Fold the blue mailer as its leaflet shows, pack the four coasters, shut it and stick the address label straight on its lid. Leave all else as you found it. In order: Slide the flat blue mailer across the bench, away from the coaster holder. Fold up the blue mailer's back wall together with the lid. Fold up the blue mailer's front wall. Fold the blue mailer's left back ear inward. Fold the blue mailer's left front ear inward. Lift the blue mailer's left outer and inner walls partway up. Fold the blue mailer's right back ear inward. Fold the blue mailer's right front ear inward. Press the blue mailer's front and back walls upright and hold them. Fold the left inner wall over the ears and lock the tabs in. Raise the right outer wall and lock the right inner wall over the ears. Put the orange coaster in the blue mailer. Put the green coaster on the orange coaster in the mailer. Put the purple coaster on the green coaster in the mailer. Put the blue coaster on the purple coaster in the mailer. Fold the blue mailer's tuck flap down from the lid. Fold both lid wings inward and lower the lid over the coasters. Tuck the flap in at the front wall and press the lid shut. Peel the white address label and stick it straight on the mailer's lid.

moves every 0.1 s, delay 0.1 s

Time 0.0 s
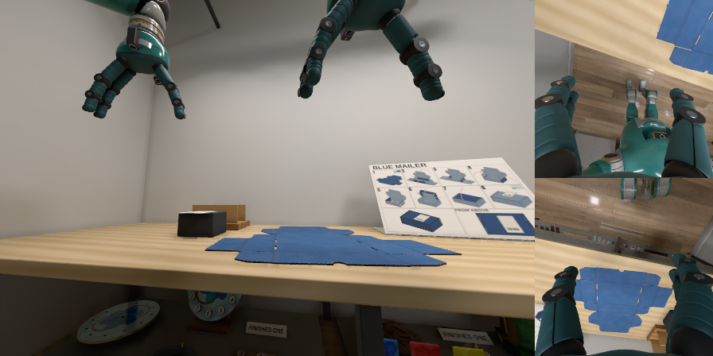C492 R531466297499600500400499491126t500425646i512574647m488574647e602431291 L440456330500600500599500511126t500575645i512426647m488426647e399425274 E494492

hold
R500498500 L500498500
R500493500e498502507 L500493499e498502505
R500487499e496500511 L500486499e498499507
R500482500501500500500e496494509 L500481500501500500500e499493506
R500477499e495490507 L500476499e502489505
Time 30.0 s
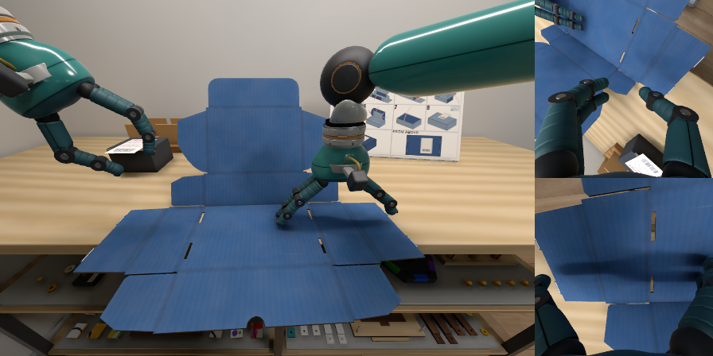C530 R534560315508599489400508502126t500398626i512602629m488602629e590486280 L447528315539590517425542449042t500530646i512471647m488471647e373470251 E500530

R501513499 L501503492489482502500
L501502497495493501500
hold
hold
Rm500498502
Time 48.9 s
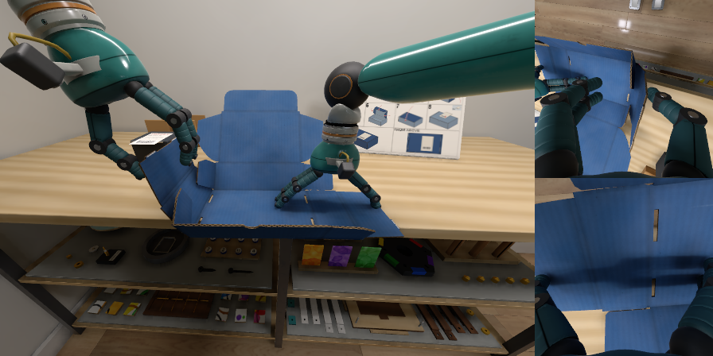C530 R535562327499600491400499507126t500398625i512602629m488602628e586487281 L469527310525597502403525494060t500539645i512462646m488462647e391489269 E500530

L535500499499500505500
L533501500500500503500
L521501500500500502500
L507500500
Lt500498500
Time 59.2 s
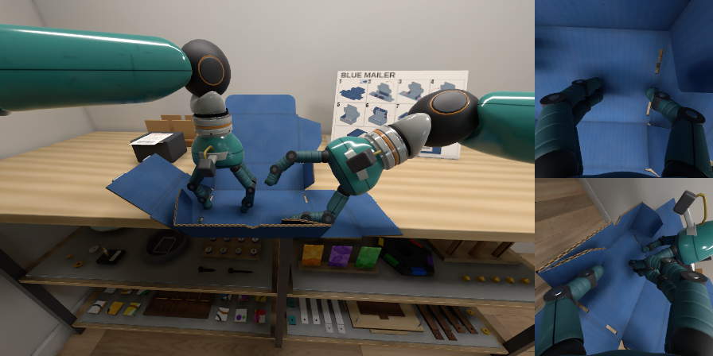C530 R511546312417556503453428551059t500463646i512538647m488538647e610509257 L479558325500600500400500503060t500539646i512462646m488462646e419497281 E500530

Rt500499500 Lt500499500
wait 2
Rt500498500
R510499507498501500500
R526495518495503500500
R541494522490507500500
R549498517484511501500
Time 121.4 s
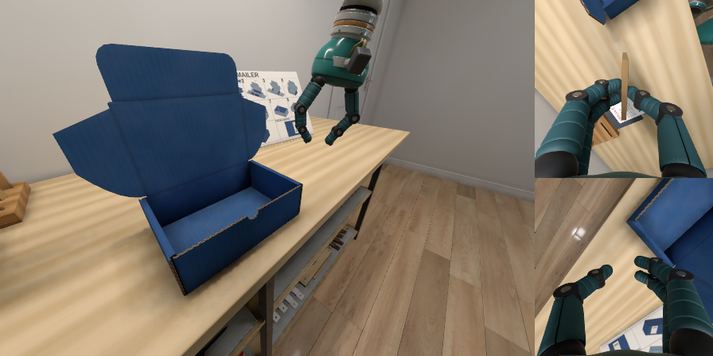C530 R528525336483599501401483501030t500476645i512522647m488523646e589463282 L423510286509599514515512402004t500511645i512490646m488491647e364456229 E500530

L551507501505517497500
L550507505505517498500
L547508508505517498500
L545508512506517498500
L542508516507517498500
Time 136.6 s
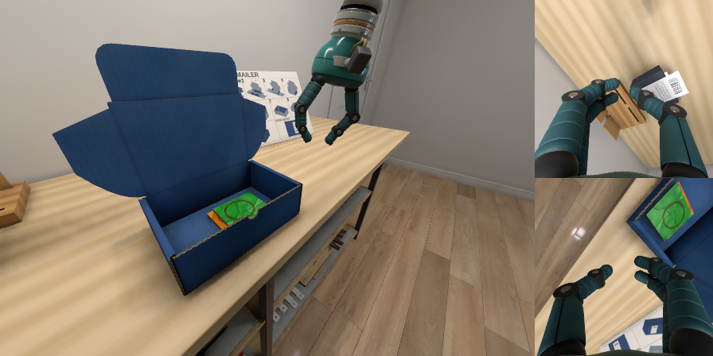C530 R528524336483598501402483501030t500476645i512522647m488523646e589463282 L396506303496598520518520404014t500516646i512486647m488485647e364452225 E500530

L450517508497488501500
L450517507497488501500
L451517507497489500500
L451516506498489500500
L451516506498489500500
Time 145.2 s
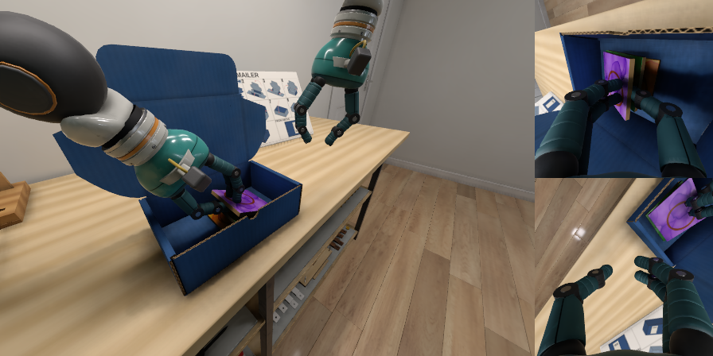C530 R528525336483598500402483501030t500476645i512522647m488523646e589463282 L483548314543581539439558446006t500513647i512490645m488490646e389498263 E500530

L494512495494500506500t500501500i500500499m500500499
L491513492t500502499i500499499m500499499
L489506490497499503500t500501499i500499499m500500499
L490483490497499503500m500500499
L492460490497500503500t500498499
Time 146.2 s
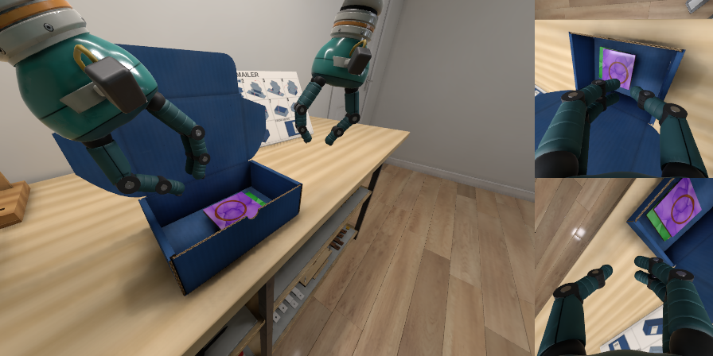C530 R528524336483598501402483501030t500476645i512522647m488523646e589463282 L469522299529591530444541428014t500517646i512486646m488486647e382479262 E500530

L471461484495486501500i500499501
L468462489496485501500t500499500i500499501
L465463493497484501500
L461467497497483501500
L459471501497483500500
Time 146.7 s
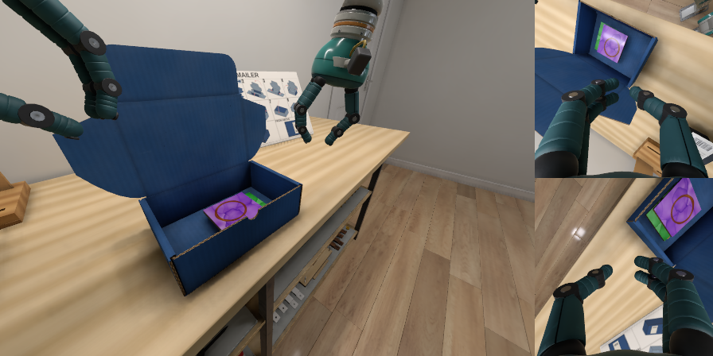C530 R528525336483598501402483501030t500476645i512522647m488523646e589463282 L452504295520593531465536414014t500516646i512485647m488486647e372463250 E500530

L457478505498482500500
L456485508498482500500
L456493510497482500500
L455499512497482500500
L453506515497483501500
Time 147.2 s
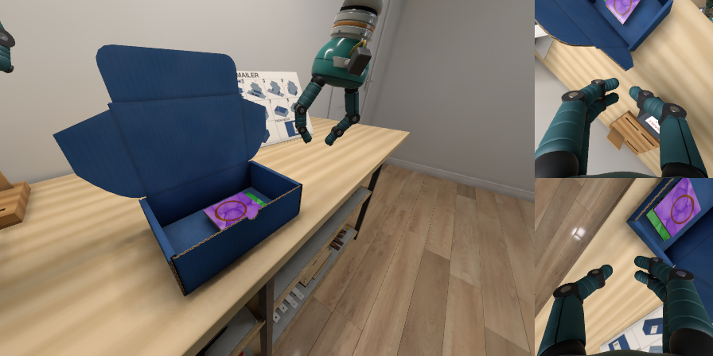C530 R528525336483598501402483501030t500476645i512522647m488523646e589463282 L428497300509594532496532405014t500516646i512485647m488486647e366454234 E500530

L452511516496483501500
L453514517496483500500
L454516517497484500500
L454518517496485501500
L455519517496486501500
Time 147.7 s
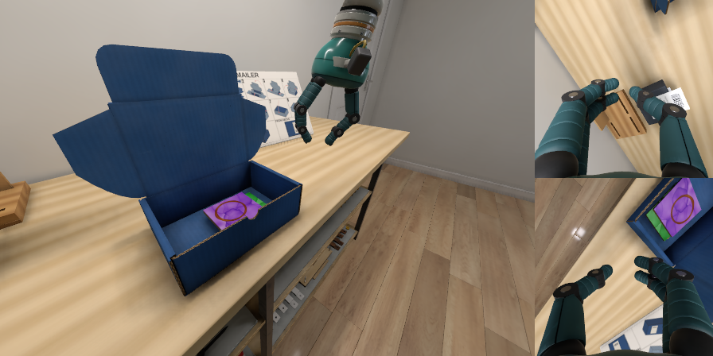C530 R528525336483598501402483501030t500476645i512522647m488523646e589463282 L400506309499597525527524407014t500516646i512485647m488486647e364455230 E500530

L455519518497487501500
L455519518497488501500e501507507
L455519518497488500500e502508511
L455519518497488500500
L455519518497488501500
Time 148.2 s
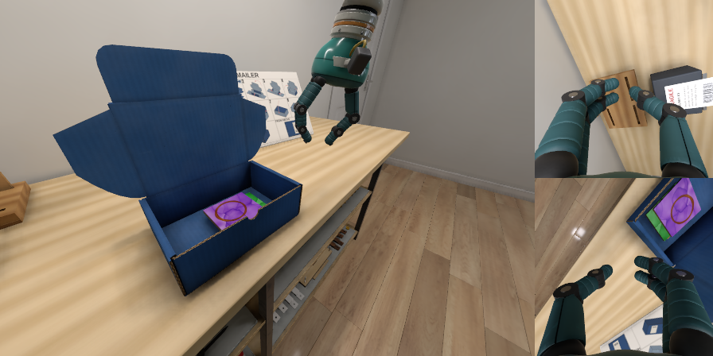C530 R528525336483598500402483501030t500476645i512522647m488523646e589463282 L378515318495598518546519413014t500516646i512485647m488486647e365460234 E500530

L454518518498488501500
L455517517499488500500
L454518517499488500500
L453518517499488500500
L457517516499489500500
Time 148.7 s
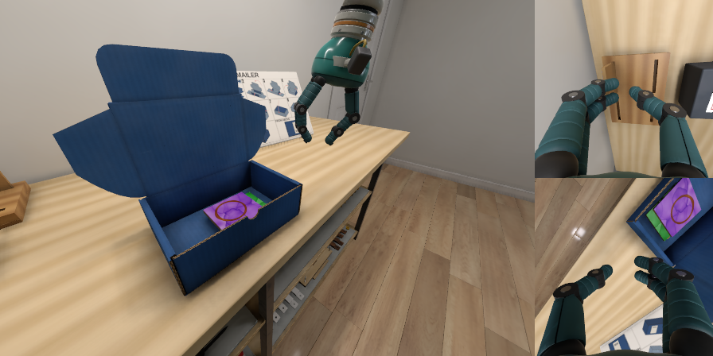C530 R528524336483599501402483501030t500476645i512522647m488523646e589463282 L353525327492599513564515425014t500516646i512485647m488486647e369469246 E500530

L473510510500493500500
L491503504
hold
hold
L499511501501499501500t500503500i500496500m500496500
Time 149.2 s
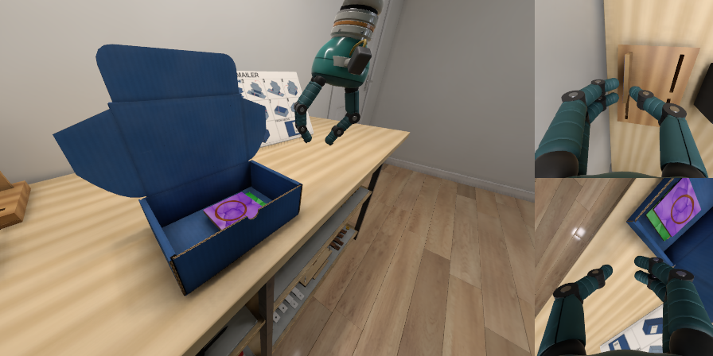C530 R528524336483598501402483501030t500476645i512522647m488523646e589463282 L346528329491599513569515429014t500516646i512485647m488485647e372471251 E500530

L498522502501498501500t500507500i500493500m500492500
L499526502501499501500m500493500
L500523501
L501515500
hold
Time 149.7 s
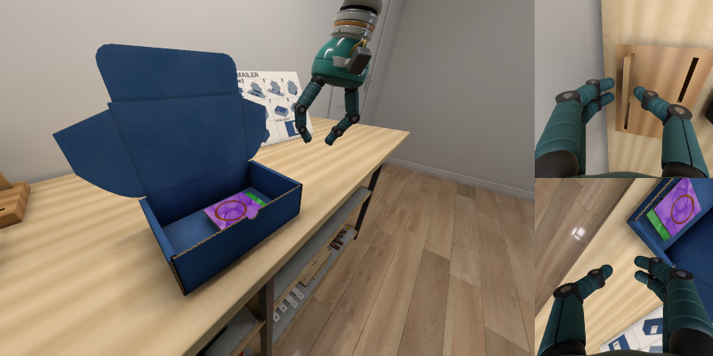C530 R528525336483598500402483501030t500476645i512522647m488523646e589463282 L346539330490599514570517430027t500523646i512479647m488478647e372476251 E500530

hold
hold
Lt500495500i500505500m500505500
Lt500494500
Lt500494500i500505500m500505500
Lt500494500i500506500m500505500
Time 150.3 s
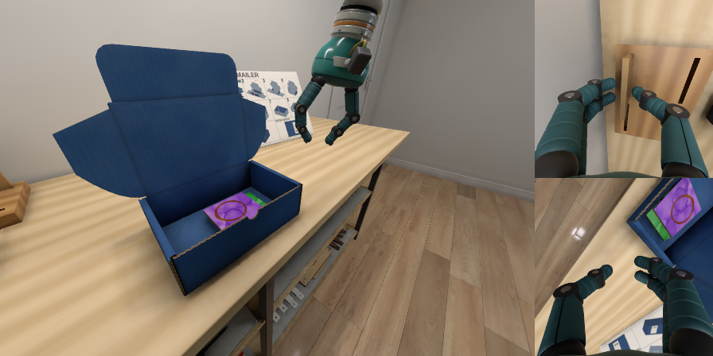C530 R528524336483598501402483501030t500476645i512522647m488523646e589463282 L346539330490598514570517430017t500517646i512483647m488483647e372476250 E500530

Lt500494500i500506500m500505500
Lt500494500i500506500m500505500
Lt500494500i500506500m500506500
Lt500494500i500506500m500506500
Lt500499500i500501500m500506500
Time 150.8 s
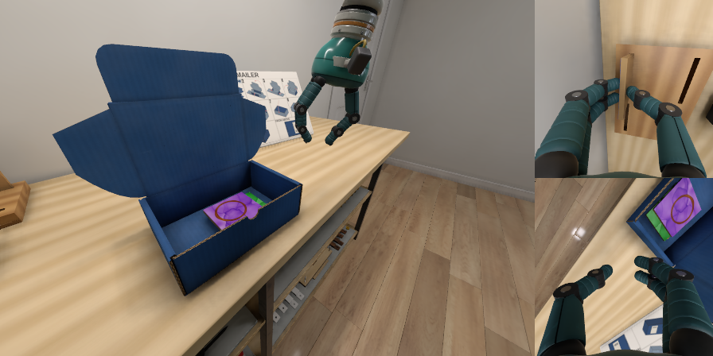C530 R528525336483598501402483501030t500476645i512522647m488523646e589463282 L345539330490598514570517430005t500511647i512489648m488489647e372476250 E500530

Lt500496498i500503498m500502499
Lt500493496i500506497m500504497
Lt500489495i500508497m500506497
Li500508497m500506497
hold
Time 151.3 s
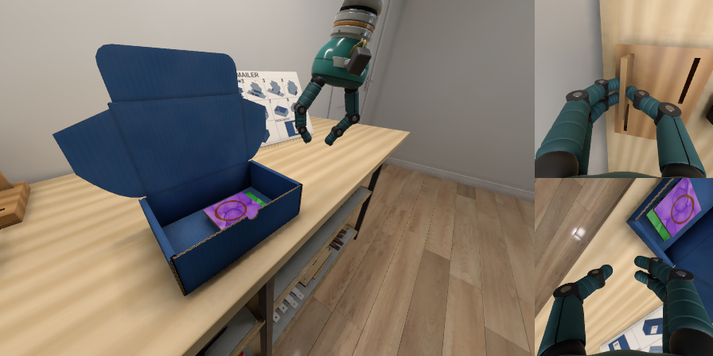C530 R528525336483598500402483501030t500476645i512522647m488523646e589463282 L346539330490598514570517430004t500510646i512490647m488489647e372476250 E500530

L501497499
L507482496499502500500
L516466490497505500500e493479489
L529467482495509500500e490477483
L539478475493512500500e490481479
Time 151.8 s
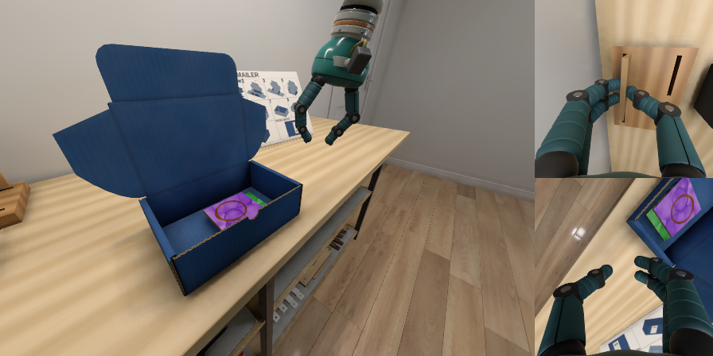C530 R528524336483598501402483501030t500476645i512522647m488523646e589463282 L352528326490599511564515425004t500510646i512490647m488489646e369469246 E500530

L545487472494513499500
L545486473496512498500
L546486473497512497500
L546486473498512497500
L546486474499511497500
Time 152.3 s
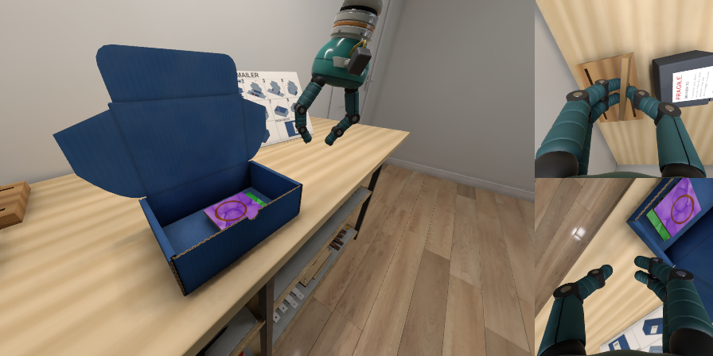C530 R528525336483598500402483501030t500476645i512522647m488523646e589463282 L377521311494600506546508411004t500510646i512490647m488489646e365461235 E500530

L546486475500511496500
L547486477501512495500
L547486477502512495500
L548486478502512495500
L548485479502512495500
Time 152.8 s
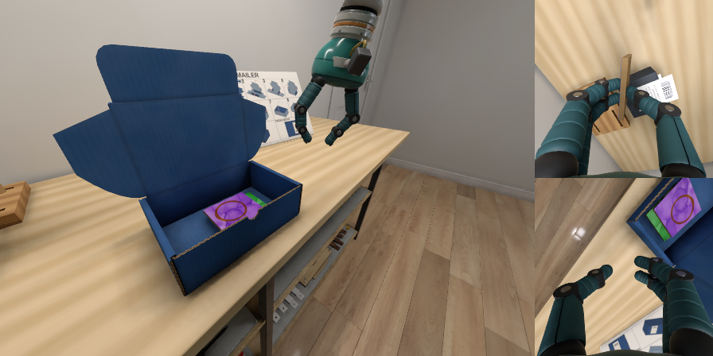C530 R528525336483598500402483501030t500476645i512522647m488523646e589463282 L402513298503600509526508404003t500510646i512490647m488489646e364455228 E500530

L549486481503512495500
L549486483504513495500
L550487485504514496500e502501511
L551488487505514496500e504503517
L551490491505515496500e506509525
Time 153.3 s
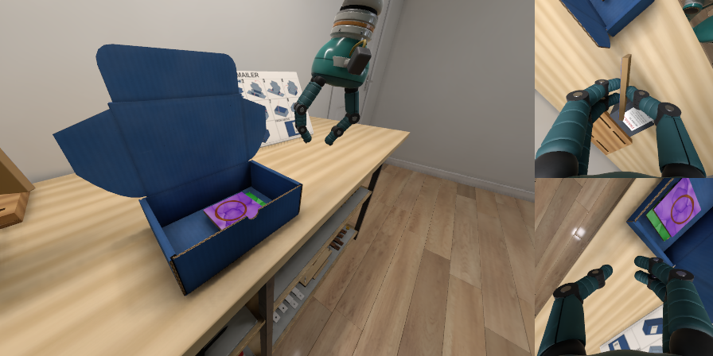C530 R528525336483599500401483501030t500476645i512522647m488523646e589463282 L429506289513598515503514401003t500510646i512490647m488489646e365454232 E500530

L552491495506516495500e510511531
L551495499506516496500e514516538
L551498504507516496500e518518541
L548503510508516496500
L546507515509517497500
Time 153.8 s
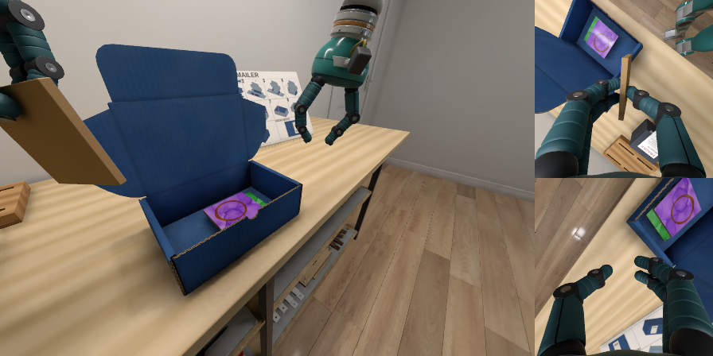C530 R528525336483599500401483501030t500476645i512522647m488523646e589463282 L457504290525594521475528407003t500510646i512490647m488489646e374463252 E500530

L541512520510516498500
L538517524510516498500
L534523528511515498500
L531527531512514498500
L527531533512514499500
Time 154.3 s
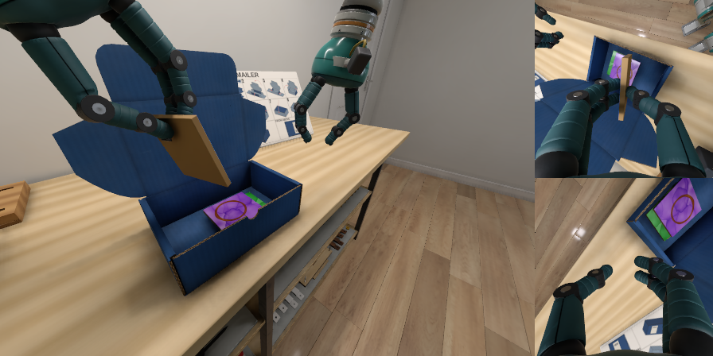C530 R528524336483599501401483501030t500476645i512522647m488523646e589463282 L479516305536588531449546427003t500510646i512490647m488489646e386476267 E500530

L524534534513513499500
L520537532512511499500
L516539528510509499500
L509534518506505500500
L503528508503501500500
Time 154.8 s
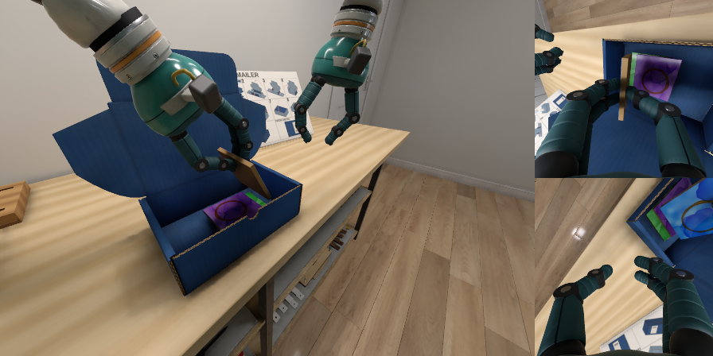C530 R528525336483599501401483501030t500476645i512522647m488523646e589463282 L488533318542582537439557445004t500510646i512490647m488489646e394490270 E500530

L494522497
L488521489e487507487
L486522488
L488523490
L493516494
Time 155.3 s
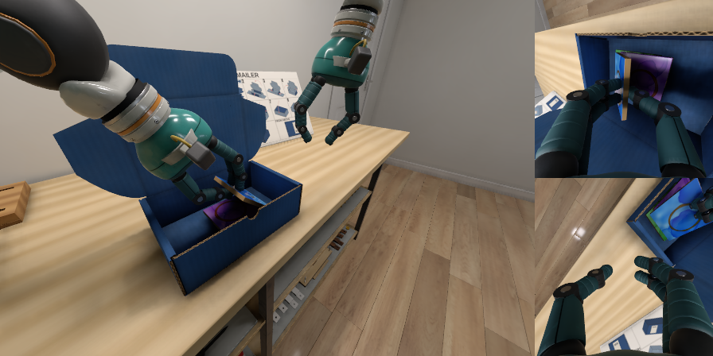C530 R528525336483598501402483501030t500476645i512522647m488523646e589463282 L483545315543582539439558445004t500512647i512491646m488491646e389495264 E500530

Li500506498m500504499
hold
L499501500
L499502500499500501500t500491496i500504499m500502500
L498506499497500503500t500497499i500501500m500501500
L497510498495500505500t500501500i500499500m500499500
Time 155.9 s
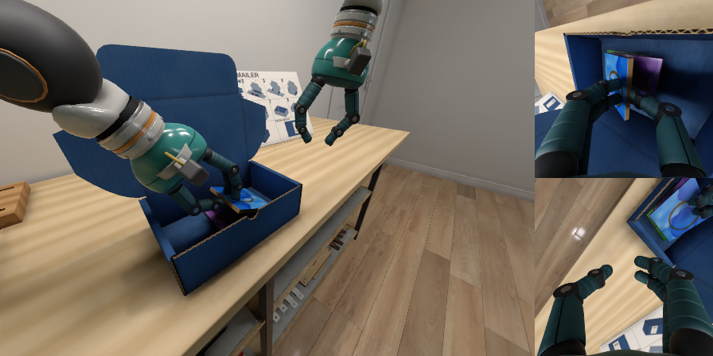C530 R528525336483598500402483501030t500476645i512522647m488523646e589463282 L483547314542582538439557445006t500514647i512490646m488490646e389496264 E500530

L495511496495500505500t500501500i500498500m500498500
L493510494t500501499i500498500m500498500
L491508493t500501499i500498500m500498500
L490505492t500502499m500499499
L492485492498500503500t500504500i500501499
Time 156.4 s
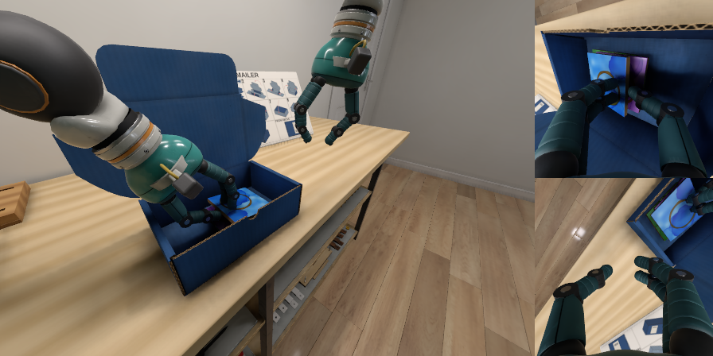C530 R528525336483598500402483501030t500476645i512522647m488523646e589463282 L478551310538586534436551442013t500516646i512485647m488485646e387496262 E500530

L494460493497500504500t500505500i500501499m500502499
L497447495m500502500
L498451496498500502500t500500499m500501500
L499470498t500498499i500499500m500499501
L500489500i500499501
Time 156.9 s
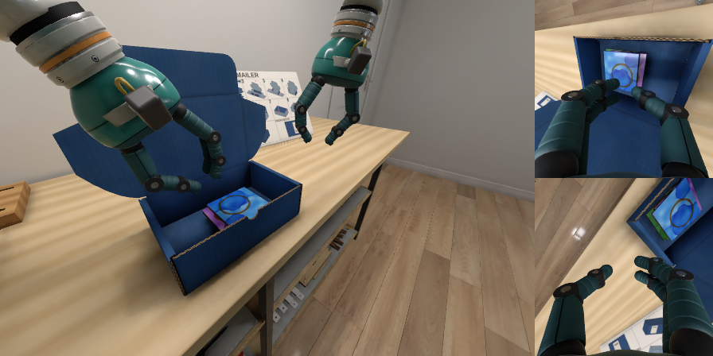C530 R528525336483598501402483501030t500476645i512522647m488523646e589463282 L477530308535588532434547441015t500518646i512486646m488486646e386483266 E500530

Lt500498500
L500500501
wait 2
B500499501
B499496505
B498492511
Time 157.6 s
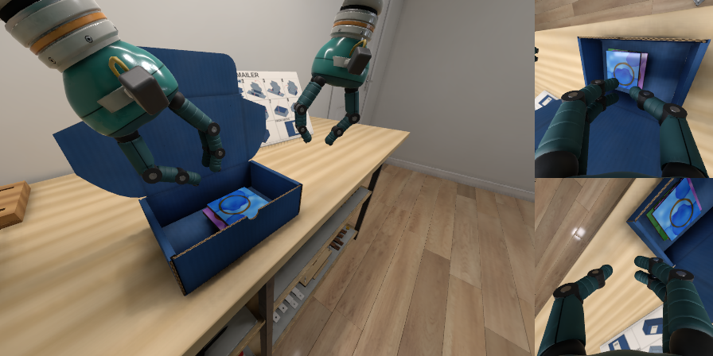C530 R528524336483599501401483501030t500476645i512522647m488523646e589463282 L477529308535588532434547441014t500516646i512485647m488486646e386483266 E500530

B498488517
B497484522
B497480527
B496477531
B496474536
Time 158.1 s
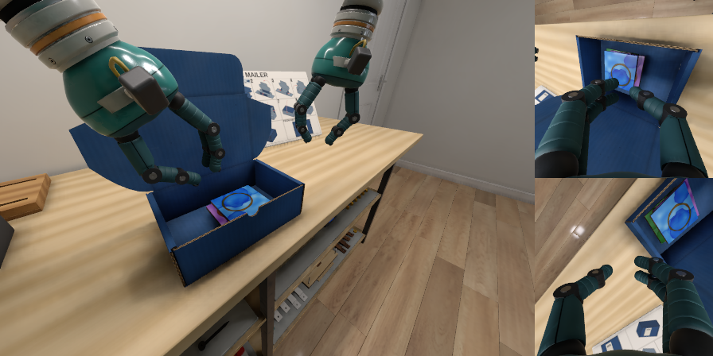C530 R528524336483599500401483501030t500476645i512522647m488523646e589463283 L477529308535588532435547441014t500516646i512485647m488486646e387483264 E500530

B495471540
B495468544
B495466547
B495464549
B494462551
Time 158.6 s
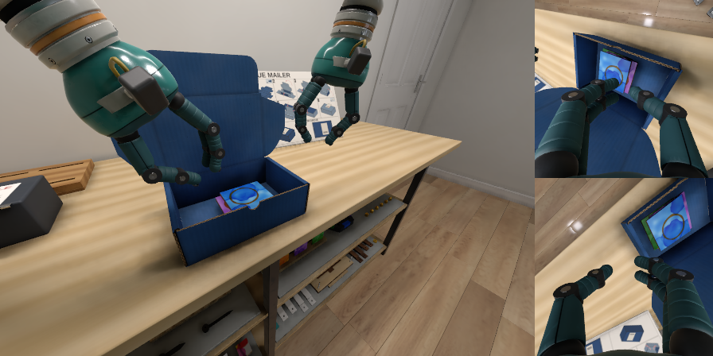C530 R528524336483599500401483501030t500476645i512522647m488523646e589463284 L477529308535588532434547441014t500516646i512485647m488486646e387483263 E500530

B494461553
B494461554
B494462553
B494462552
B495462552
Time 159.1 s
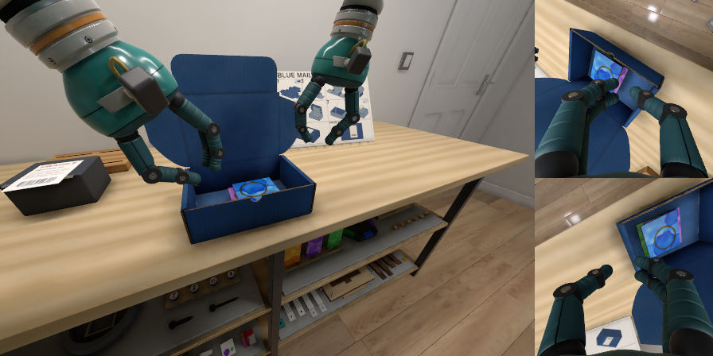C530 R528525336483599500401483501030t500476645i512522647m488523646e589463284 L477529308535588532434547441014t500516646i512485647m488486646e387483263 E500530

B495463551
B495465548
B495468544
B495470541
B495473537
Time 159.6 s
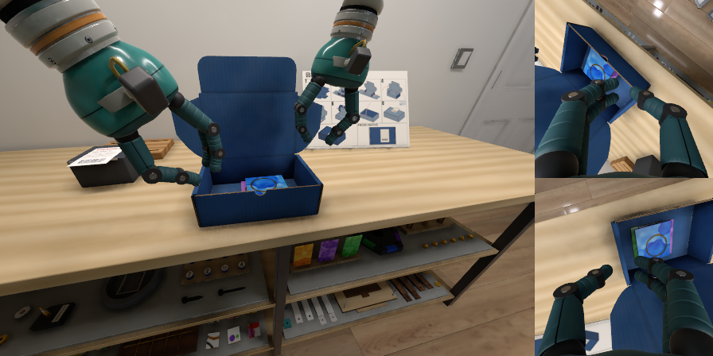C530 R528525336483599500401483501030t500476645i512522647m488523646e589463282 L477529308535588532434547441014t500516646i512485647m488486646e386483266 E500530

B496476533
B497480529
B497483523
B498487518
B498491513
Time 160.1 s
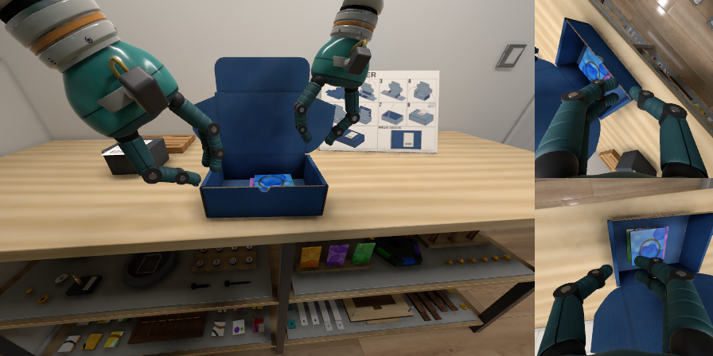C530 R528525336483599500401483501030t500476645i512522647m488523646e589463283 L477529308535588532434547441014t500516646i512485647m488486646e386483265 E500530

B499495507
hold
hold
hold
hold
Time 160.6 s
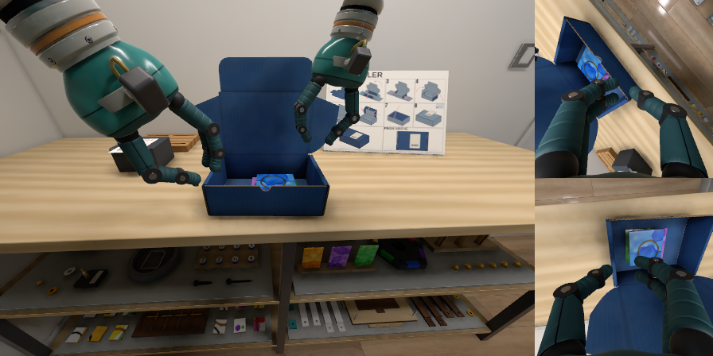C530 R528525336483599500402483501030t500476645i512522647m488523646e589463282 L477529308535588532434547441014t500516646i512485647m488486646e386483266 E500530

hold
R504493505493508506500t500497500i500504500m500503500 L494490500492496490500t500507500i500493500m500492501
R509486510486516513500 L487480501484492480500t500511500i500489500m500488501
R510483511483520516500i500503500 L484475502482490476500m500489500
R510484510482520515500 L485476503482491476500
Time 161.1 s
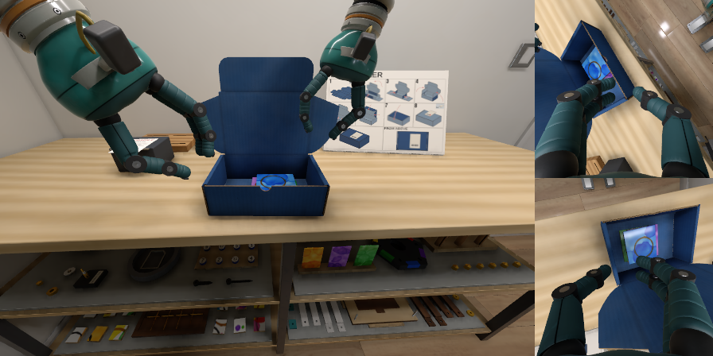C530 R531519339464592488409468528036t500473645i512526647m488525646e590465282 L472521308555581518455548424033t500526646i512476647m488475647e379482258 E500530

R510484511482519515500 L485476510482491476500
R511485511483519515500 L484475519482491477500m500499500
R511485511483520515500 L486478532484492480500
R510484510482520515500 L489480544487494483500
R510485510483519515500 L491482549489495486500
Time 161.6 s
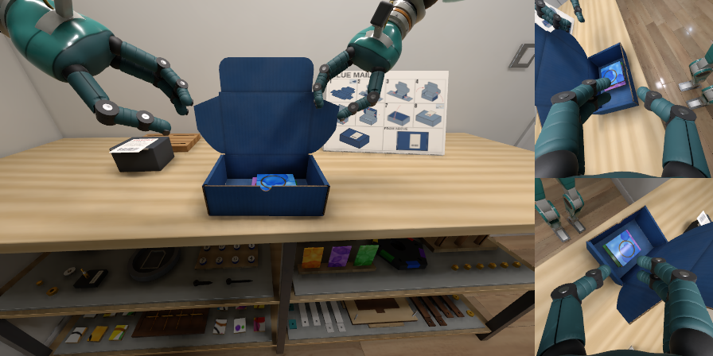C530 R536510345433572480438461568036t500473645i512526647m488526646e587470283 L466509324580560507483534408036t500527646i512474647m488474647e378486256 E500530

R510485510483520515500 L490482551490495487500
R510485509483520515500 L489483551490494487500
R510486509483519515500 L490485550489494487500
R508487511484518515500 L494488547488493485500
R505490512485517514500 L498491545487493483500
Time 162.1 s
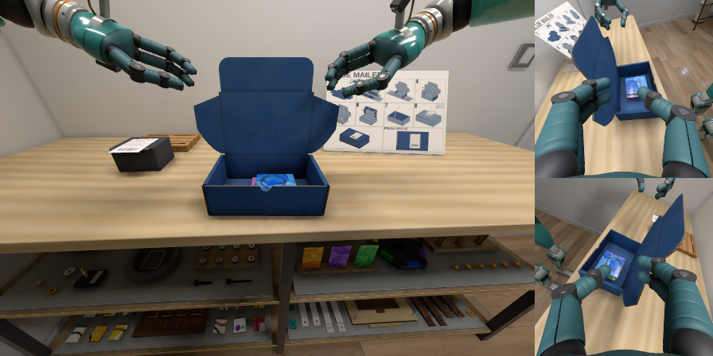C530 R540502350412547489473473592036t500473645i512526647m488526646e590475282 L462501348591541506498518402036t500527646i512474647m488474647e396488272 E500530

R502492516485517513500 L509495538487493484500
R499494521484518514500e497518499 L526497531488493485500
R488497521485517514500e495522499 L534500520492494490500
R473499519487515512500e496521498 L533501509496497495500
R465496513492510507500 L522498502
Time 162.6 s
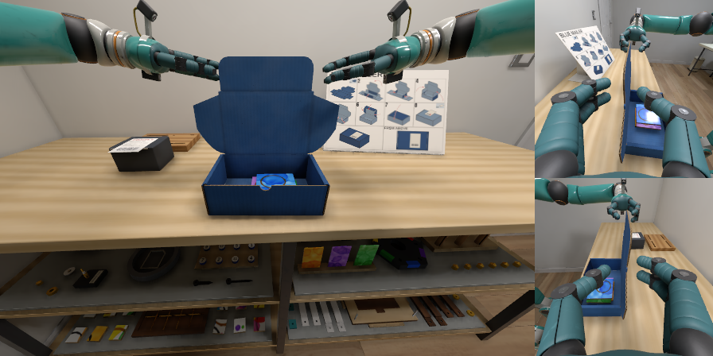C530 R535499360403523508507497600036t500473645i512526647m488526646e589484281 L475498361597521509509500400036t500527646i512474647m488474647e414488281 E500530

R466500505 L510501500
R478501501500501501500
R490500500
hold
hold
